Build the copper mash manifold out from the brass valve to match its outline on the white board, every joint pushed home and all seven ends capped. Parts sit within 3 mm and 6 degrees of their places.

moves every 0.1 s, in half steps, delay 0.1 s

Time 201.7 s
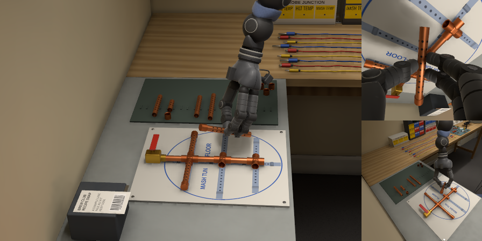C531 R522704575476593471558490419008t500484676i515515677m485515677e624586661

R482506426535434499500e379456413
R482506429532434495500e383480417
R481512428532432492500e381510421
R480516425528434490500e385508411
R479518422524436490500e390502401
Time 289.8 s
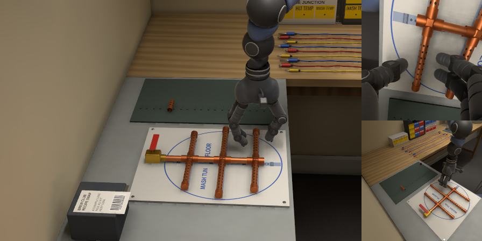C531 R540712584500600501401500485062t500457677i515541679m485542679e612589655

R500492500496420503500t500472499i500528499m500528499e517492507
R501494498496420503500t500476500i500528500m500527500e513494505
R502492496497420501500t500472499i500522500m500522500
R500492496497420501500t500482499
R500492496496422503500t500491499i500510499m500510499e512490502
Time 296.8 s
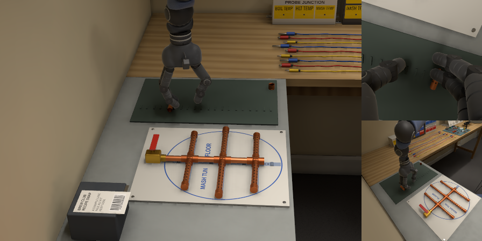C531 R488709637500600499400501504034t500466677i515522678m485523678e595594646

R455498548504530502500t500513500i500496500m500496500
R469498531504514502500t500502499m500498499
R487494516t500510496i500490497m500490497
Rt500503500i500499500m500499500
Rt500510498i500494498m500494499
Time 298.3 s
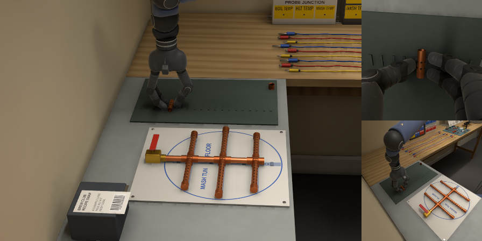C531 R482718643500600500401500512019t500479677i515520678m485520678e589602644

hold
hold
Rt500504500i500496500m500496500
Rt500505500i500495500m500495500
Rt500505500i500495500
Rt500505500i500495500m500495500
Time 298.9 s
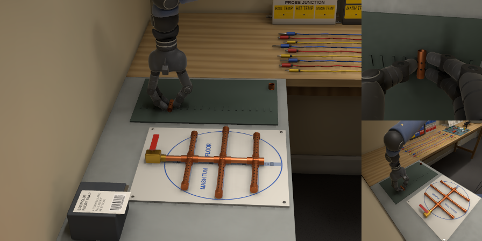C531 R482718643500600500401500512011t500482677i515516678m485516678e589603644

Rt500501500i500499500m500495500
Rt500502499i500499499m500499499
Ri500499499m500500499
hold
R502498496
R500498488e492500493
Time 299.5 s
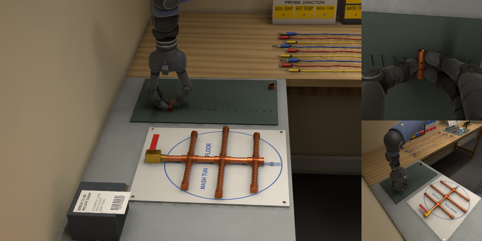C531 R482718643500600500401500512010t500483677i515515678m485516678e589603644

R498498478
R496498461
R496498450
R496498454500498500500
R498498471500492500500
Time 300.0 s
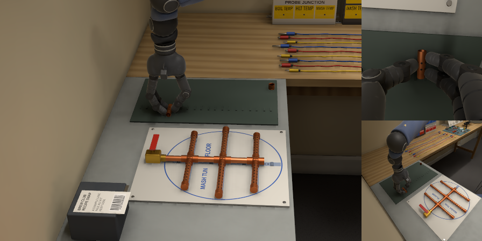C531 R481718634500600500401500512010t500483677i515515678m485516678e587602642

R498498483500476500500
R499498486500458500500
R500498484500442500500e491482484
R498498483500434500500e490478481
R498498483500430500500e488480480
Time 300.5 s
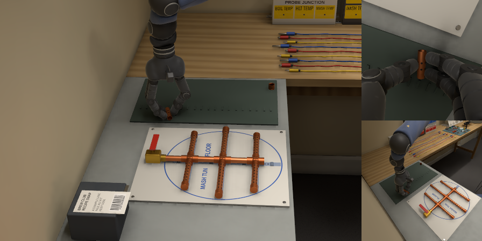C531 R480718630500600500404500472010t500483677i515515678m485516678e586597639

R498498483500428500500e489484483
R500498484500426500500e490480481
R500498484500428500500e492494489
R498498483499428502500e495506497
R500498484499428502500
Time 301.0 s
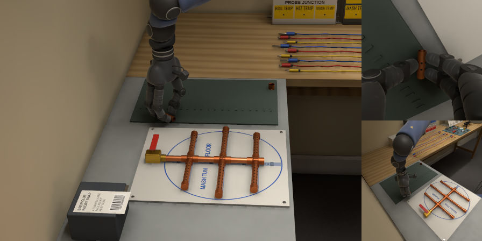C531 R480718626500600500446500416010t500483677i515515678m485516678e584593636

R502498485500430500500e492502493
R500498484500436500500e492512498
R498498487500452500500
R499498493500468500500
hold
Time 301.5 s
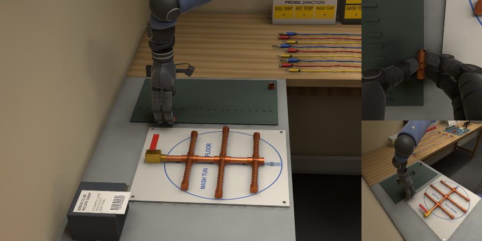C531 R480718624500600500486500401010t500483676i515515678m485516678e584592635

hold
hold
R500498496507500499500t500501500i500499500
R501500494514500499500t500499500i500499500m500499500
R499500490522500498500t500498500i500502500m500502500
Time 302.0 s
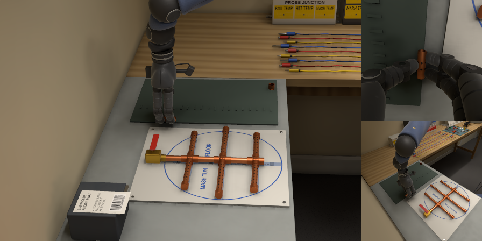C531 R480718624500600506488506401011t500482677i515515678m485516678e582591633

R498500492526500498500t500497500i500503500m500503500
R499500493523498496500
R500502496515498497500i500503500
R501502498507500499500
R501502498i500501500
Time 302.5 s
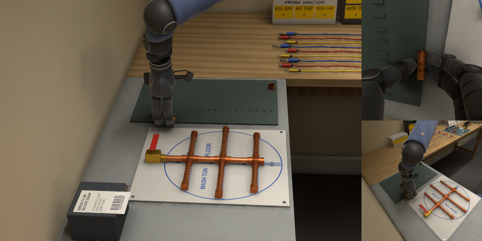C531 R479719623502598520489520403016t500480677i515518678m485518678e577588625

hold
hold
Rt500505500i500496500m500496500
hold
Rt500505500i500496501m500496501
Rt500504498i500499499m500499499
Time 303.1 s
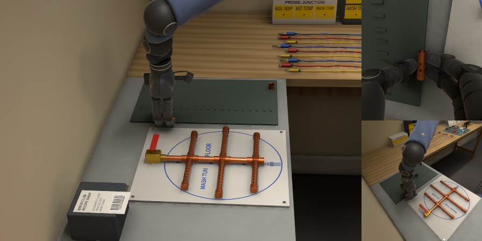C531 R479719623502598520489520403012t500482677i515516678m485516678e577588625

Rt500510495i500494497m500494497
Rt500517492i500489495m500489495
Rt500518492i500487495m500487495
Rm500487495
Rt500516493
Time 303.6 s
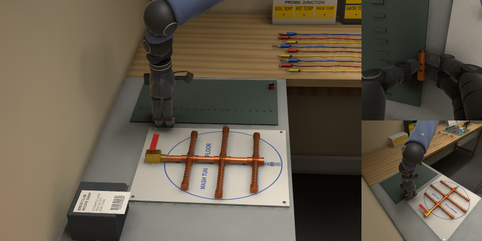C531 R479719623502598520489520403009t500484676i515515677m485516677e577589625

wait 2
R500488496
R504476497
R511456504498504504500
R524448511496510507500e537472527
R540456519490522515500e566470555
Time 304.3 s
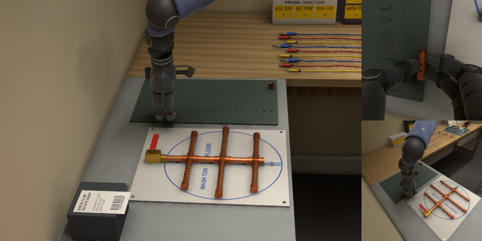C531 R483711625499598518483518403009t500484676i515515677m485516677e582584628

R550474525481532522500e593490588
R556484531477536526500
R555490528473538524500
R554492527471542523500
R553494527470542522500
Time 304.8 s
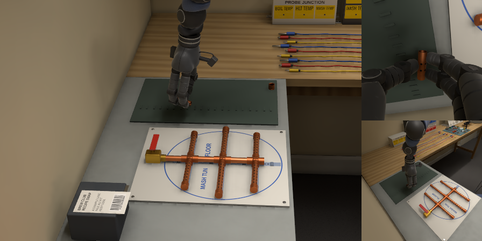C531 R496708632481598500450490414009t500484676i515515677m485516677e610586653

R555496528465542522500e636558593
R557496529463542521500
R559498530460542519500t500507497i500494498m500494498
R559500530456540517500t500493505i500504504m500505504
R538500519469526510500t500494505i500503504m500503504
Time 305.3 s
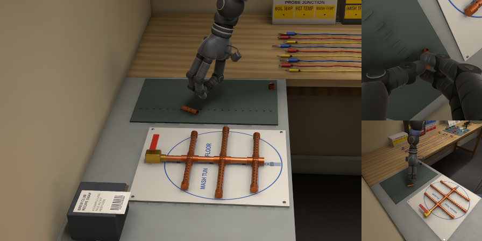C531 R510707640461590479428456447000t500493674i515509676m485509676e646602674

R515498506t500496504i500501503m500501503
Rt500501502i500497501m500497501
Rt500502499i500498499m500498499 B500500500
R496498495505498496500t500499499i500500499m500501499
R485498494509494491500t500493500i500506500m500506500
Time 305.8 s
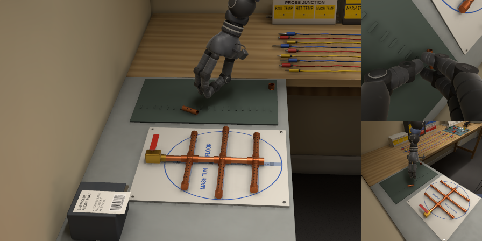C531 R509707640462590478427457447000t500491675i515508677m485509677e649604675

R472498489517486482500t500489501i500511501m500511501e413482472
R463500484523480474500t500489501i500511501m500510501e383486460
R460502482526476469500i500507500e362480444
R460502482526476469500t500497500e356470429
R461498483525476468500e357462416
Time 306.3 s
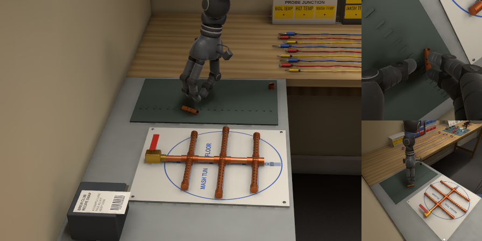C531 R501709637487599492432485428018t500479677i515519678m485519678e621598664

R468498484520478472500e374470419
R475498488516484479500e406482434
R484498491510492490500e441494458
R494496494505498496500e470498479
hold
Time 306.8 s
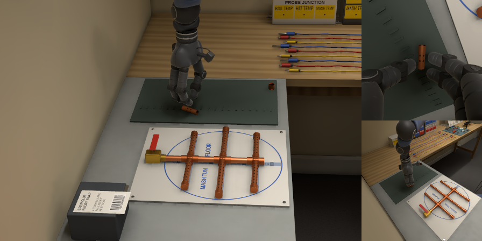C531 R496709635500600500439500421018t500479676i515519678m485520678e602593651

R501496498
hold
hold
R502508497500498500500
R502520497
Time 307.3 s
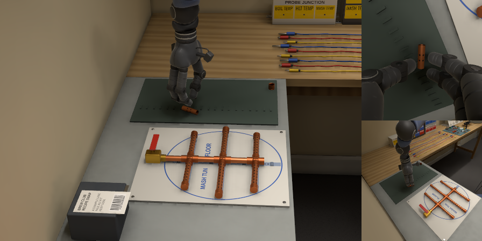C531 R496710635500600500439500421018t500479676i515519678m485520678e601593650

R502532497500498500500
R501534498
R502528497
R499516497
R500504496
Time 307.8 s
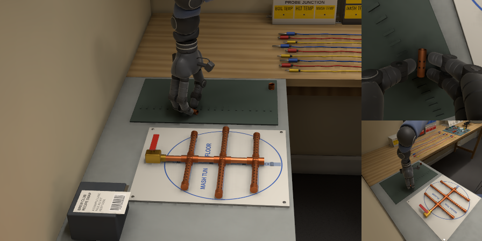C531 R496717635500600500440500420018t500479676i515519678m485520678e600597651

hold
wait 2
Rt500504500i500495500m500494500
hold
Ri500495500m500494500
Rt500504500i500495500m500494499
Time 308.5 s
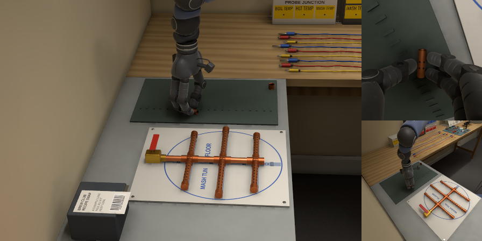C531 R496717635500600500440500420011t500482676i515516678m485515679e600597651

Rt500504500i500495500m500499499
Rt500504500i500495500
Rt500501499i500499499m500497499
hold
R502502497500498500500
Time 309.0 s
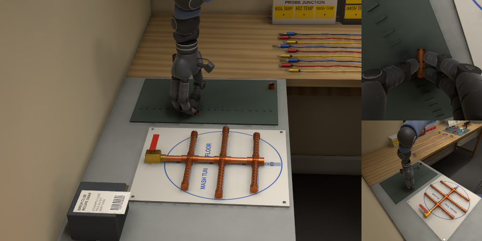C531 R496717635500600500440500420007t500484676i515513678m485514678e600597651

R504502493m500498500
R505500487500492500500
R502502480500480500500
R498500471500468500500e486494488
R497500460500458500500e482490483
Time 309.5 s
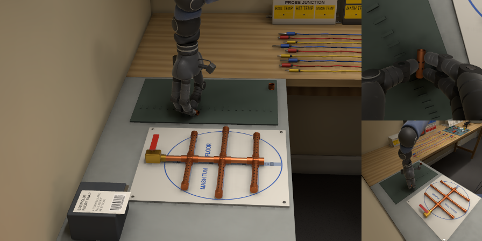C531 R496717632500600501451501413007t500483676i515513678m485513678e599596650

R498500453500454500500e483486481
R497500455500452500500
R499500465500458500500
R498500474498470499500
R499500486498482499500
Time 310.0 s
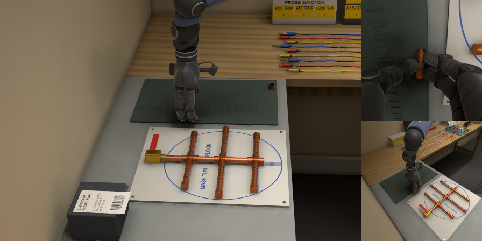C531 R496717623500600501483501401007t500483676i515513678m485513678e596592646

hold
hold
hold
R500500496507502499500t500501500
R500502496514502499500t500499500i500499500m500499500
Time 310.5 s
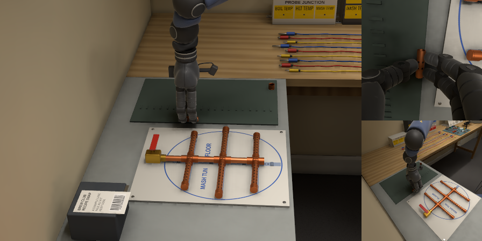C531 R496717622500600502488502401008t500483676i515513678m485513678e595592645

R499504493522502498500t500498500i500502500m500502500
R501504494524502497500t500497500i500503500m500503500
R500504496522502498500i500504500m500503500
R500504496514502499500m500502500
R501502498507502499500t500499500
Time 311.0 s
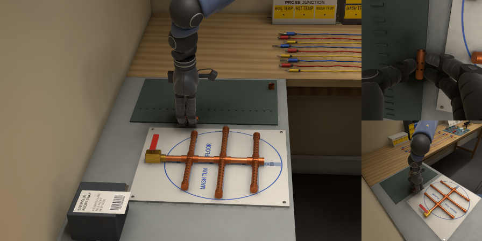C531 R496719622502598518487518403014t500479676i515516678m485515678e588589638

R501502498
Rm500502500
Rt500502500
Rm500502501
Rm500502501
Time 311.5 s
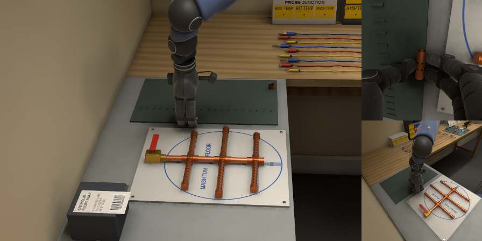C531 R496719622502598520486520403013t500480676i515516677m485515677e588589638

Rt500499500i500498501m500498501
Ri500497501m500497501
Rm500496501
Ri500496500m500495500
Rt500504499i500499499m500498499
Rt500511496i500494497m500494497
Rt500518493i500490495m500490495
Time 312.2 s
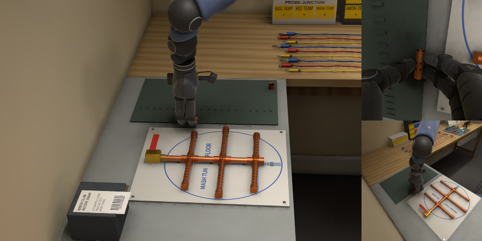C531 R495719622502598520486520403010t500480676i515513677m485512678e588589638

Rt500518492i500488495m500488494
Rt500517493
Rm500487495
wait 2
R501490498
R503478499
R510460503499504502500e518478505
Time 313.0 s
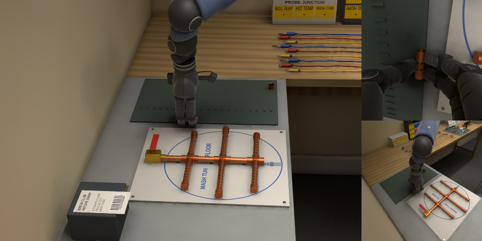C531 R496718622502598520486520403008t500481675i515513677m485512678e588588638

R519448511496510507500e540472522
R532454520489522517500e572478551
R544472529480532523500e603502582
R549484532474540527500e622526597
R547490531471542527500
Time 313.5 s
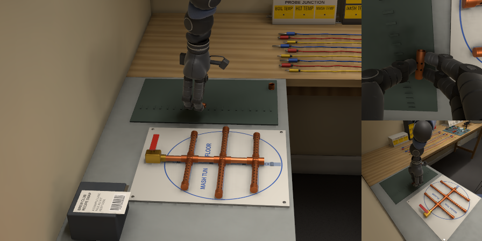C531 R504709628490599509463505407008t500481675i515513677m485512678e610584652

R545492530469544526500
R548494529467544523500
R547494531463544521500
R549496532461544522500e640576566
R551498533457544520500e643578556
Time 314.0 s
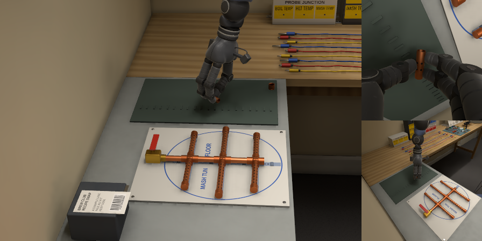C531 R516708637467593485431465436008t500481675i515513677m485512678e645600673

R552500534454544518500e648582547
R553500536448544515500e651586538
R557500538442544514500
R560500540437544511500
R562502541433544509500
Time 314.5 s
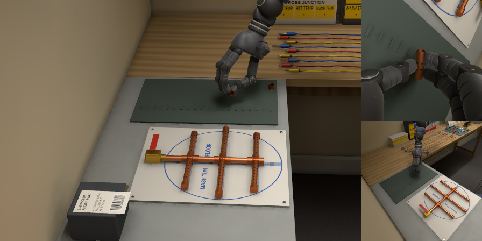C531 R529707645448577463421440485008t500481675i515513677m485512678e683621682

R562502541431540505500
R562502541427536503500e615570491
R561502543425532499500e597562485
R562502541423528499500e586558481
R558502539426522498500
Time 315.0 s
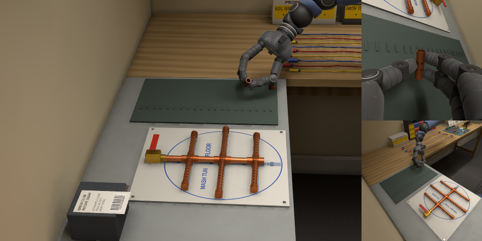C531 R544707656432546442427451548008t500481675i515513677m485512678e711638679

R555502537429516495500
R550504534432512494500
R549504532435508494500
R550504530442504493500
R545502527461500497500
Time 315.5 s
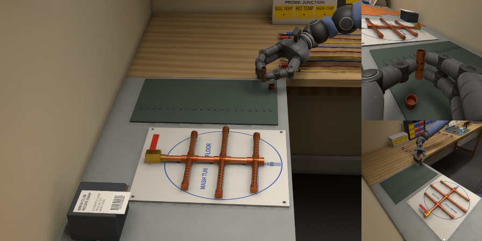C531 R559707666428512432431496572008t500481675i515513677m485512678e722649675

R534500521478500499500
R517498510
R506498501
hold
hold
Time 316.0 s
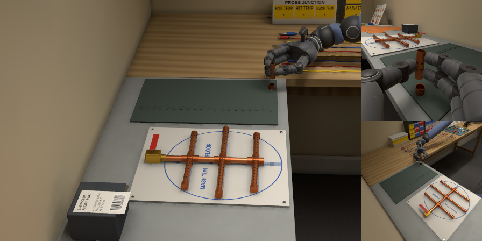C531 R562707668428507431431500573008t500481675i515513677m485512678e724651674

R497510501503500504500
R496520503504500505500
R497520501
R500512500502500501500
R501504498
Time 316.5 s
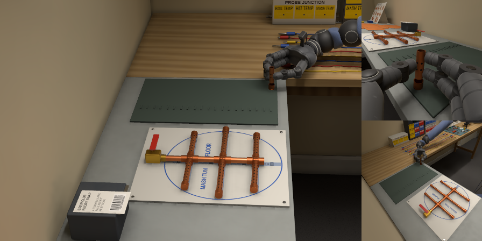C531 R562712669428507431431497572008t500481675i515513677m485512678e722653675

Rt500515494m500486494
hold
hold
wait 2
R499498497
R499500497503498499500
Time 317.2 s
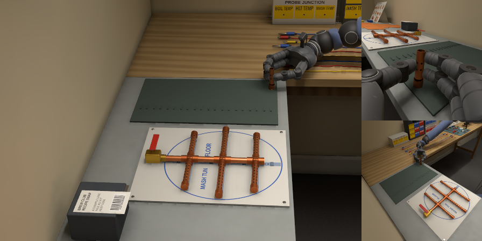C531 R561712669428507431431497572009t500481676i515513677m485511678e722653675

R499502497
hold
R500500496
hold
R501500498
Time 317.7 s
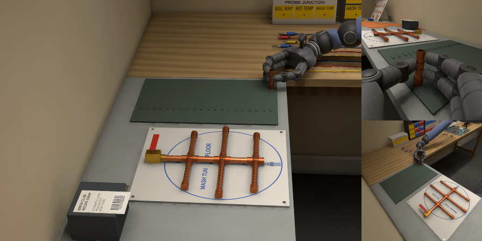C531 R561713669428508431430497572009t500481676i515513677m485511678e722653675

R501498498
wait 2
R499498497
R499500497
hold
R499502497
hold
